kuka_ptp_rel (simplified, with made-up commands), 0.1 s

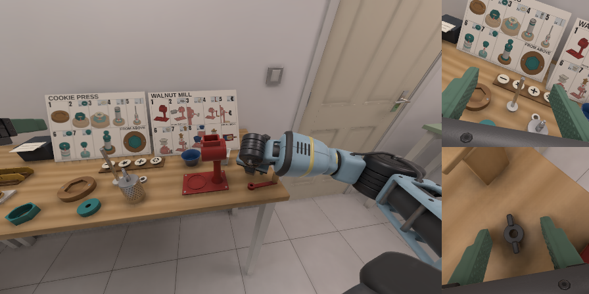R joints 103 47 -78 105 -133 98 99, 586 -311 22, 41 -37 -83, -71 -70 -3, 56. L joints 148 58 -91 132 49 -82 -101, 538 241 321, 94 4 -34, 5 -100 0, 80. Torso joints 390. Base. Camera 204 -31 433, 78 -28 -55, -34 -94 0

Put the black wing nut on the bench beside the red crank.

R: PTP_REL {A1 1.23, A2 0.77, A3 -0.16, A4 1.77, A5 0.98, A6 0.07, A7 -0.83}
L: PTP_REL {A1 -2.12, A2 -0.64, A3 -1.22, A4 1.20, A5 -3.08, A6 0.33, A7 1.95}
SET_torso({t1 1.0})
